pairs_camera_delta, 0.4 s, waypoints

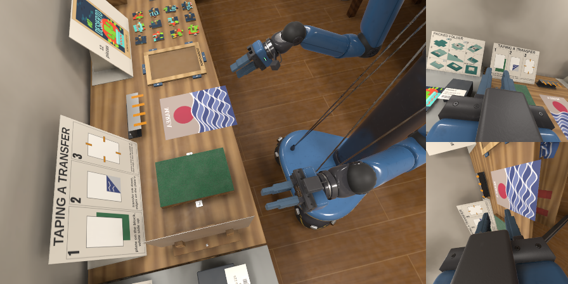R 88 -262 925, -80 42 43, 56 28 78, 34. L 132 134 596, -98 21 -5, -21 -86 46, 24. Base. Camera 883, -6 -46 -89

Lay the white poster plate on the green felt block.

R: position x=+6 y=+46 z=+89 | L: position x=+6 y=+46 z=+88 rotation rx=+0.0 ry=+0.1 rz=-0.1 | base forward=+0 left=+0 turn_left=+0.0
